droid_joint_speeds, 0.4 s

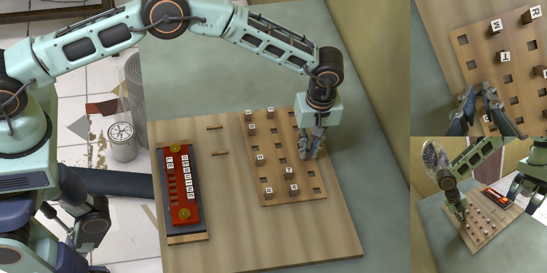R joints -9 67 -26 55 27 63 77, 692 -34 64, 0 0 -100, -100 4 0, 14. Torso joints 408. Base. Camera 324 -823 1162, 9 62 -78, 99 -15 0

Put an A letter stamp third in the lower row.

[0.00, -0.03, 0.00, 0.01, -0.01, 0.02, 0.00, 1.00, 0.000, 0.000, 0.000, 0.000]
